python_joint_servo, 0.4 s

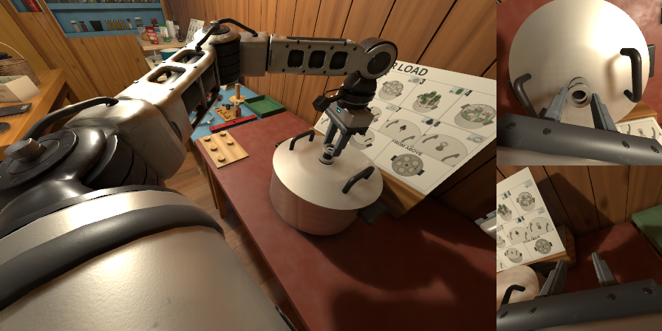R joints 122 30 -128 134 37 -79 -49, 475 -131 272, 87 -8 -49, -16 -98 -13, 46. L joints 102 36 -99 84 100 -89 10, 509 182 233, 0 0 -100, 60 80 0, 41. Torso joints 423. Base. Head 49 45. Camera 94 61 519, 47 53 -70, 75 -66 0
right.servo_j([2.138, 0.531, -2.234, 2.331, 0.640, -1.384, -0.864])
right.gripper.move(0.046)
left.servo_j([1.772, 0.622, -1.727, 1.458, 1.741, -1.553, 0.176])
left.gripper.move(0.041)
torso.move(0.423)
base.move(0.000, 0.000, 0.000)
head.move(0.851, 0.780)

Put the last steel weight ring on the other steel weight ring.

left.servo_j([1.773, 0.624, -1.758, 1.467, 1.745, -1.522, 0.177])
left.gripper.move(0.036)
